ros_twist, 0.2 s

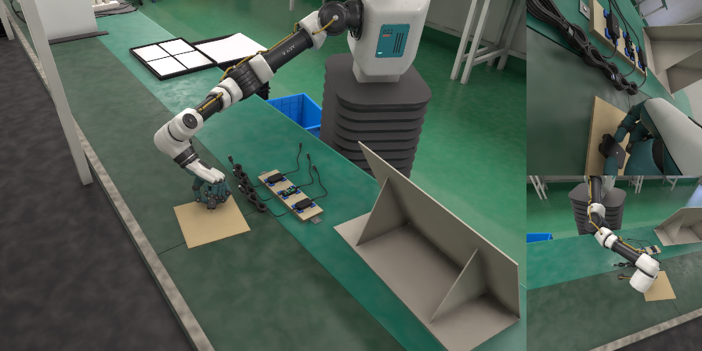R 456 -556 8, 41 -1 -91, 9 100 3, 10, tips 17 29 107, 18 63 108, 7 44 69, -10 40 61, -21 39 55. Base. Camera 1358 -432 810, -79 2 -61, 3 100 -1

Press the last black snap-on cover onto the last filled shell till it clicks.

twist: {linear: {x: 0.003, y: 0.005, z: 0.038}, angular: {x: 0.00, y: 0.00, z: -0.05}}
gripper: {position: 0.000}
thumb: {thumb_x: 0.000, thumb_y: 0.000, thumb_z: 0.000}
index: {index_x: 0.000, index_y: 0.000, index_z: 0.000}
middle: {middle_x: 0.000, middle_y: 0.000, middle_z: -0.010}
ring: {ring_x: 0.000, ring_y: 0.000, ring_z: -0.007}
little: {little_x: -0.003, little_y: 0.005, little_z: -0.006}
cmd_vel: {linear: {x: 0.000, y: 0.000}, angular: {z: 0.00}}
